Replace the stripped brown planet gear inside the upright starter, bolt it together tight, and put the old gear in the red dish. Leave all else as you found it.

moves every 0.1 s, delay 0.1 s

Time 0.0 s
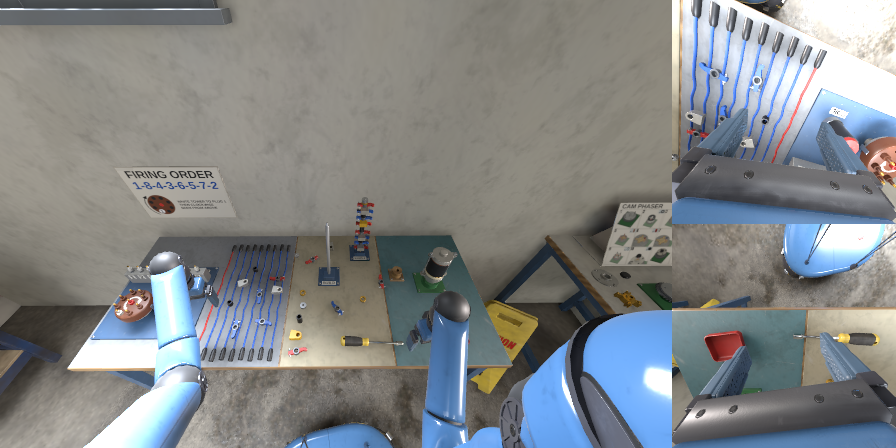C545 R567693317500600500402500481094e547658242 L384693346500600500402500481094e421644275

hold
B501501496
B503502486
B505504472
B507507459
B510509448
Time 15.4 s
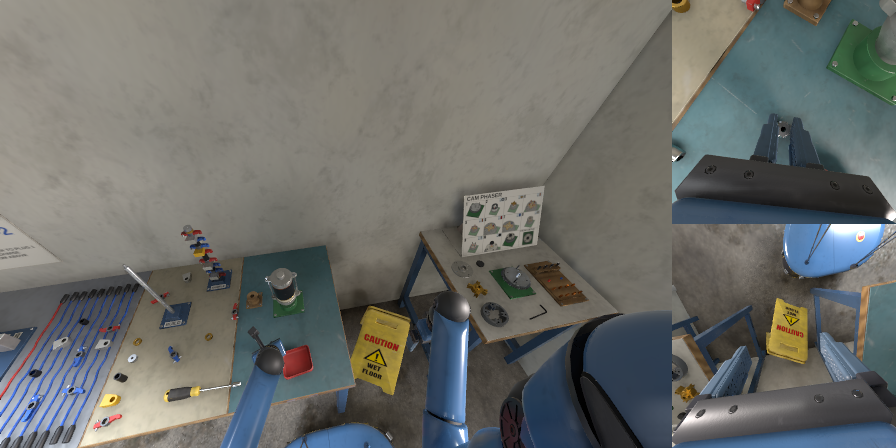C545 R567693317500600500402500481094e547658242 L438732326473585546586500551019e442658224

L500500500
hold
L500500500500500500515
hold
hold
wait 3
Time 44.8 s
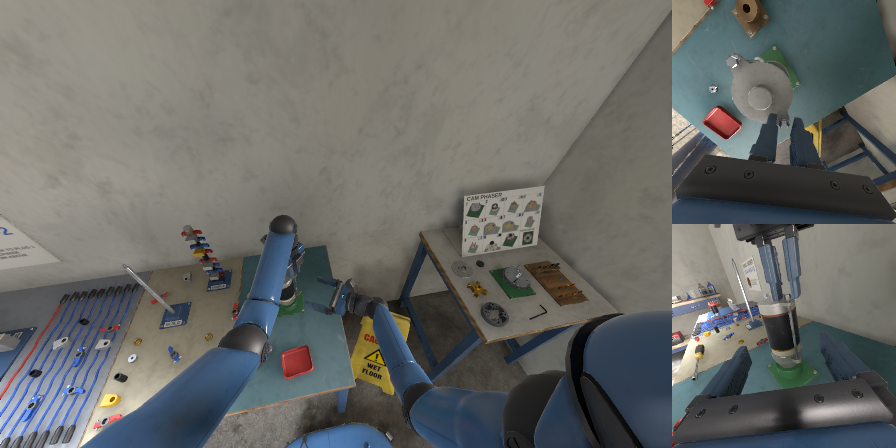C545 R477695362406509533533500594094e546656271 L461683372500600500565500576021e451634293

L500499500500504500500
hold
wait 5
L499498499
hold
hold
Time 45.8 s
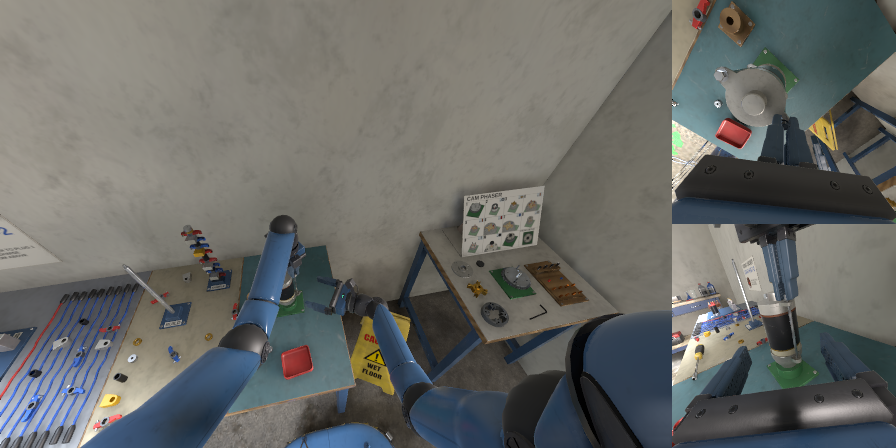C545 R477695362406509533533500594094e546656271 L461683372500600500575500567009e451634293

L499498499500476500500
L499498499500452500500
L499498499500443501500
L499498499500442501500
L499498499500442500500
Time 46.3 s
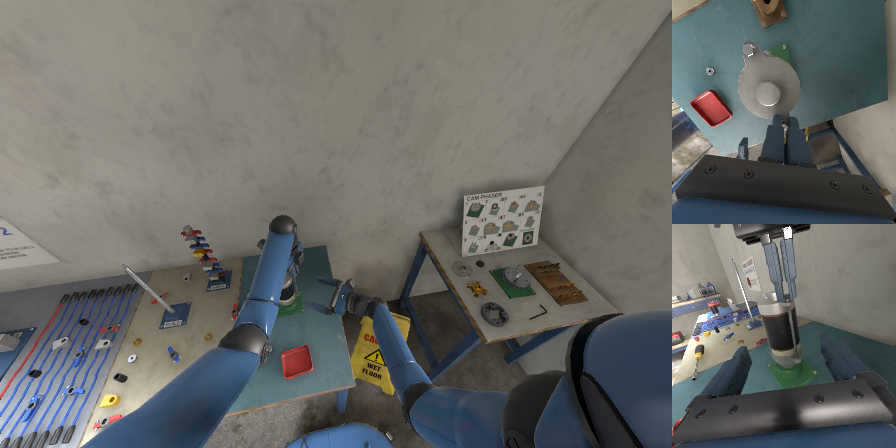C545 R477695362406509533533500594094e546656271 L461683371500600500527500596009e451635293

L499498499500442500500
L499498499500442500500
L499498499500442500500
L499498499500442500500
L499498498499443500500
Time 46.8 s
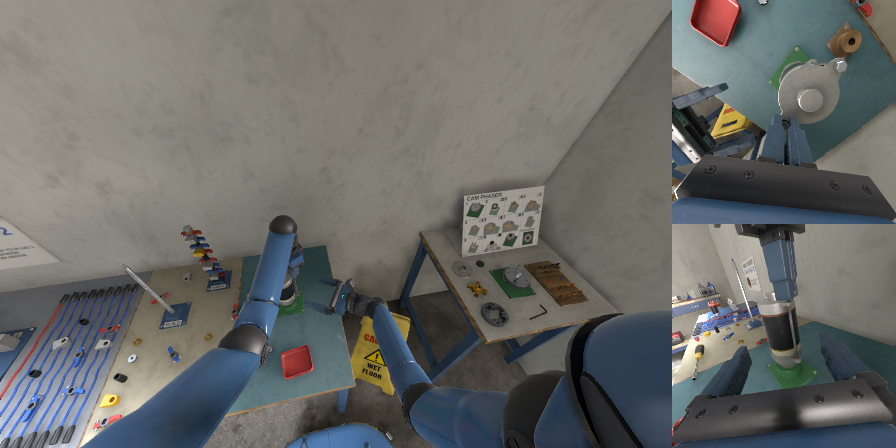C545 R477695362406509533533500594094e546656271 L461683372500600500427500568009e451635292

L499498498499442500500
L499498499500442500500
L499498499500442500500
L499498499500442500500
L499498499500442500500
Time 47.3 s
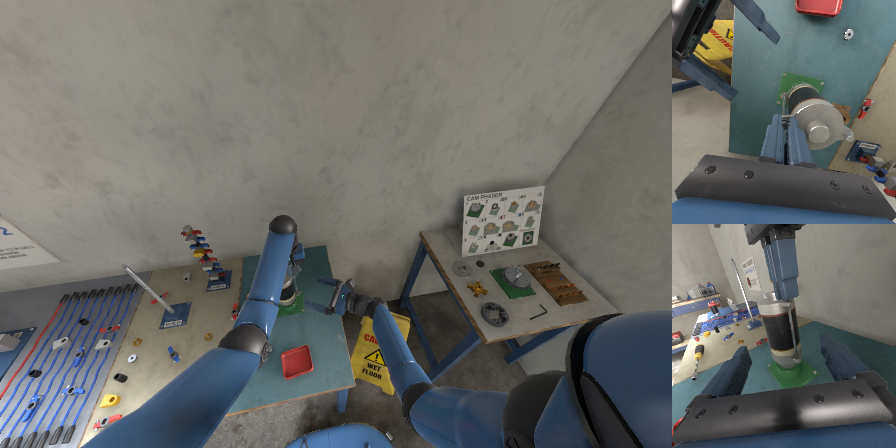C545 R477695362406509533533500594094e546656271 L461683372500600500406500467009e451635293

L499498499500442500500
L499498499500442500500
L499498499500442500500
L499498499500442500500
L499498499500442500500
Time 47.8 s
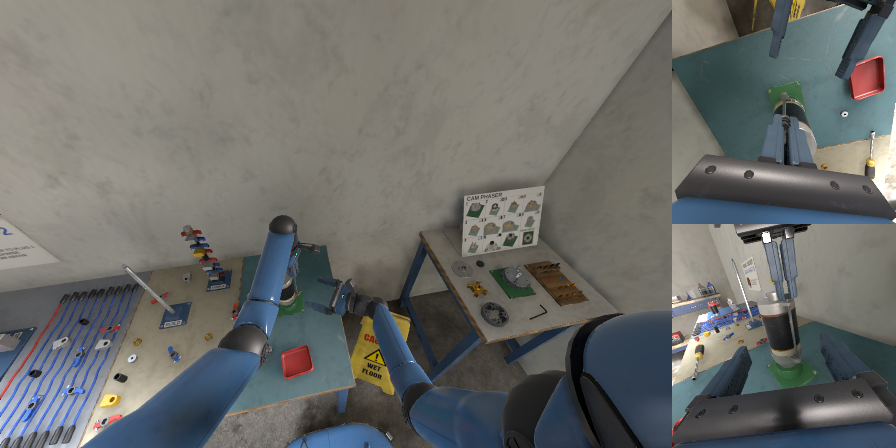C545 R477695362406509533533500594094e546656271 L461683372500600500486500401009e451635292

L499498499500443500500
L499498499500442500500
L499498499499442500500
L499498499499446500512
L499498499500466500500
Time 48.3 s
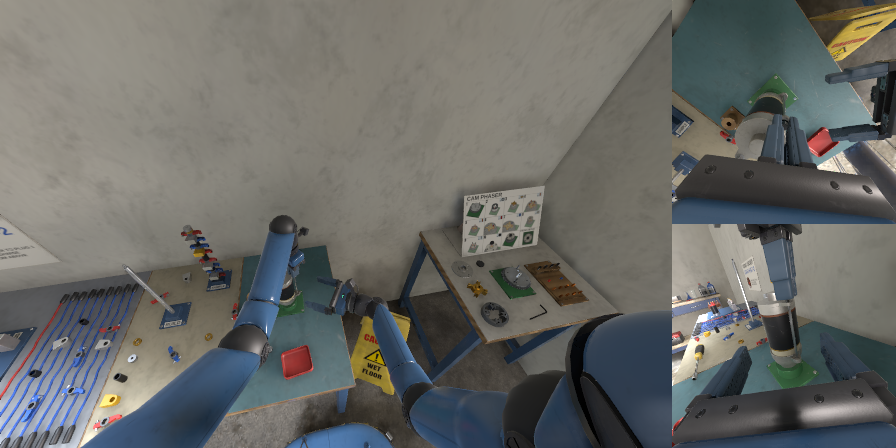C545 R477695362406509533533500594094e546656271 L461683372500600500581500442009e451634293

hold
hold
hold
hold
L501500500500504500500
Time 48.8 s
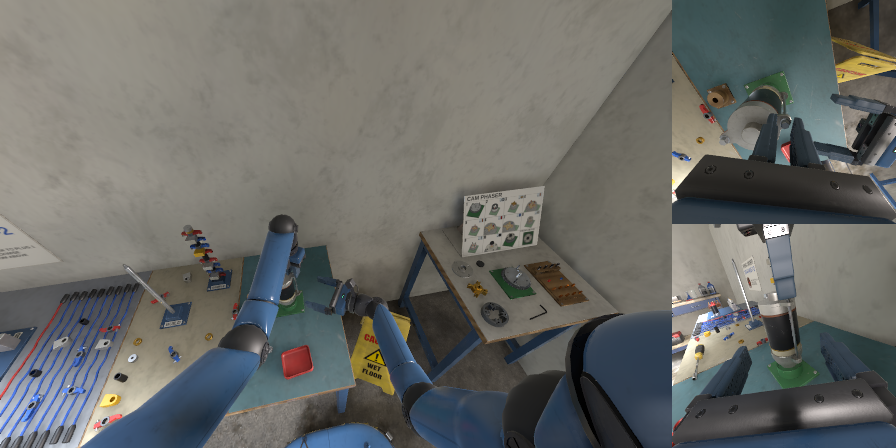C545 R477695362406509533533500594094e546656271 L461682372500600500595500468021e451635293

L501500500500524500500
L500500499500545500500
L500500499500554500500
L500500500500556500500
L500499500500557500500
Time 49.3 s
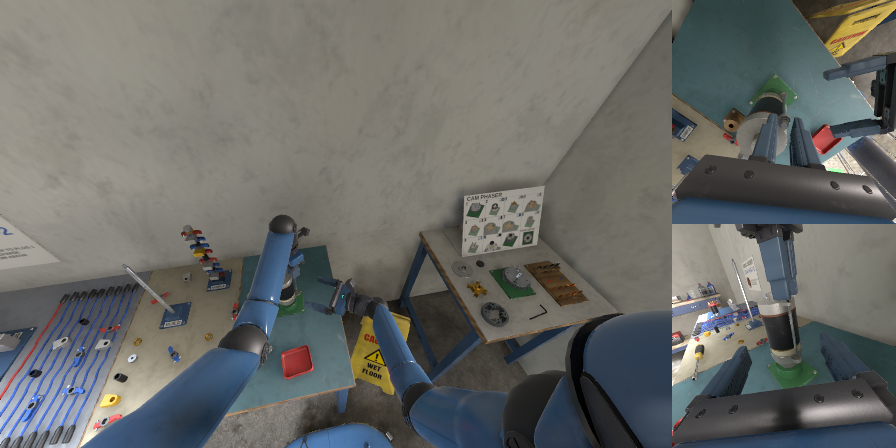C545 R477695362406509533533500594094e546656271 L461683371500600500571500429021e451635293

L500499500500557500500
L500500500500557500500
L500500500500557500500
L500500499500557500500
L500499499500557500500
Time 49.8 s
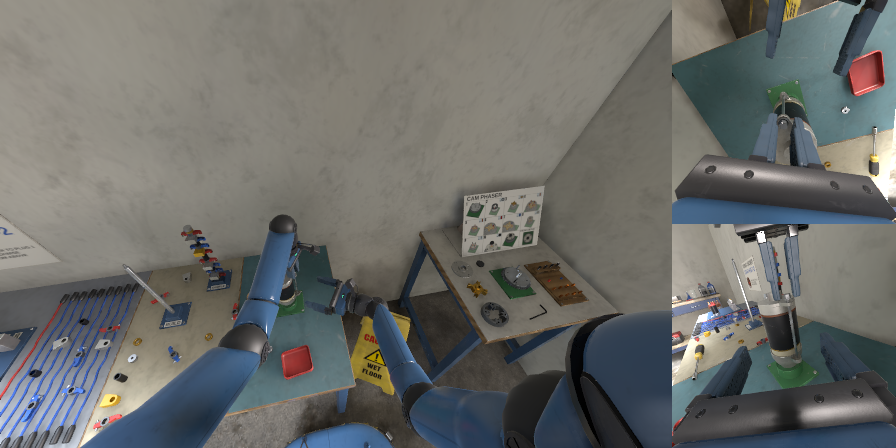C545 R477695362406509533533500594094e546656271 L461683372500600500460500408021e451634293

L500499500500557500500
L500500500500557500500
L500500500500557500500
L500500500500557500500
L500499500500556500500
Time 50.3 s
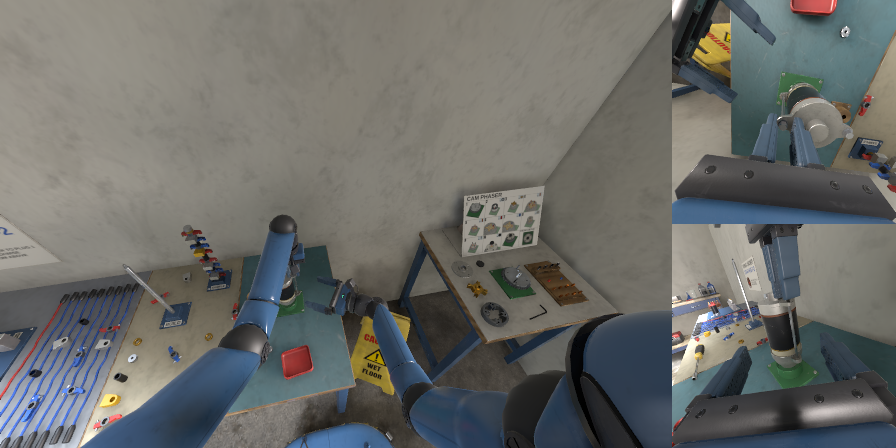C545 R477695362406509533533500594094e546656271 L461683371500600500402500482021e451635293

L500499499500556500500
L500500499500557500500
L500500500500557500500
L500500500500557500500
L500500500500557500500
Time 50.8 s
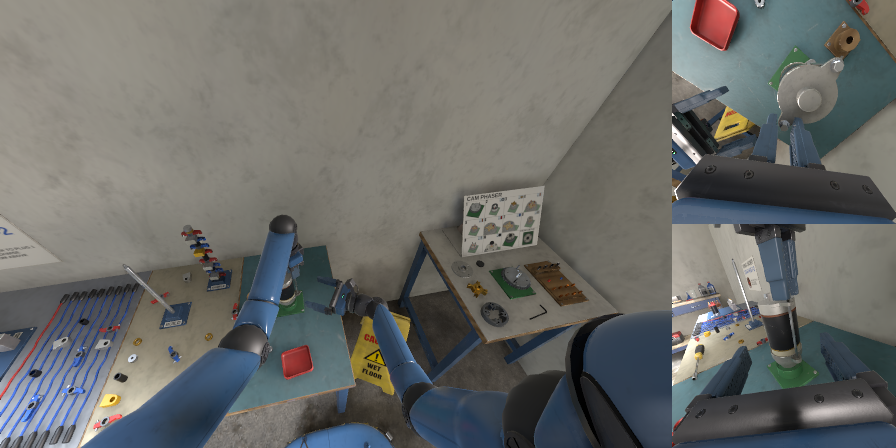C545 R477695362406509533533500594094e546656271 L461683371500600500446500584021e451635293

L500500500500557500500
L500499500500557500500
L500499500500557500500
L500499500500553500479
L500500499500534500500
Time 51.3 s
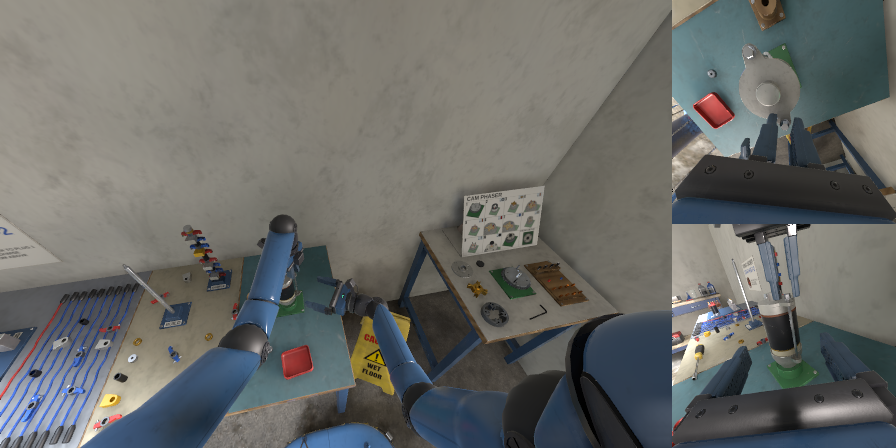C545 R477695362406509533533500594094e546656271 L461683372500600500550500587021e451634293

L500500499500514500500
L500500500500504500500
hold
hold
hold
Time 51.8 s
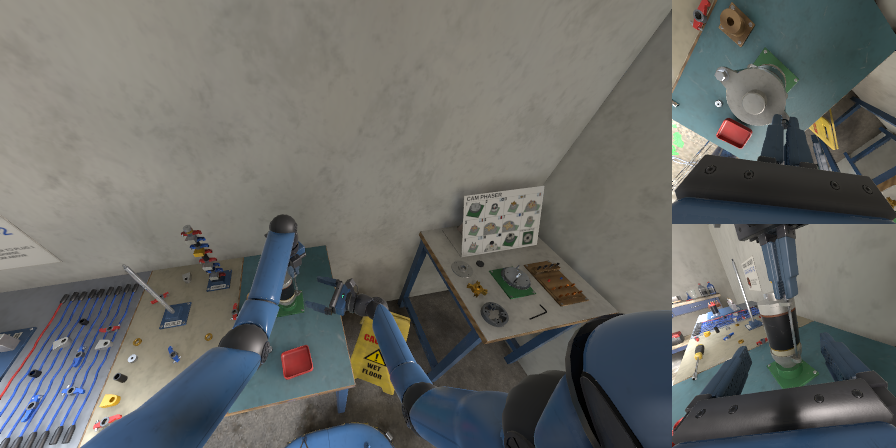C545 R477695362406509533533500594094e546656271 L461683372500600500575500566009e451634293

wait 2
L499499499500476500500
L499499499500451500500
L499499499500443500500
L499499499500442500500
L499499499500442500500
